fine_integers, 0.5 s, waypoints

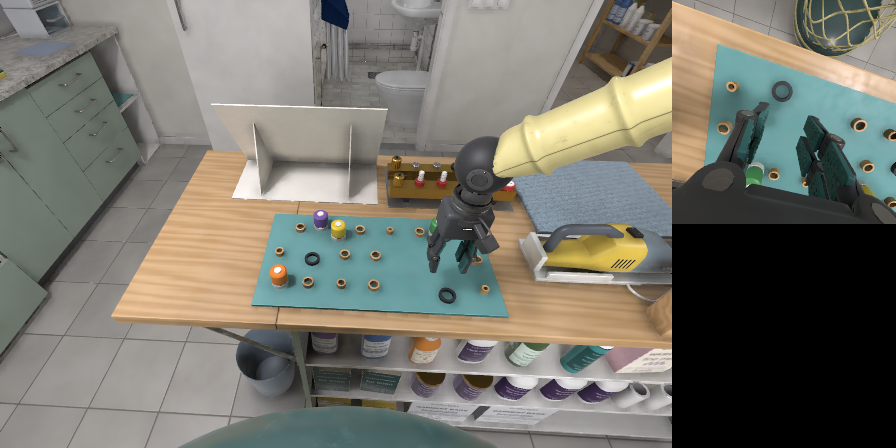R 534 -248 98, 1 0 -100, 8 100 0, 47. Base. Camera 131 -4 623, 70 -3 -72, -4 -100 0
53357,-24769,9796,1270,31305,-32,4691,0,0,0

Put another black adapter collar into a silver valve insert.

49895,-25532,8676,1284,31377,14,4691,3,5,3
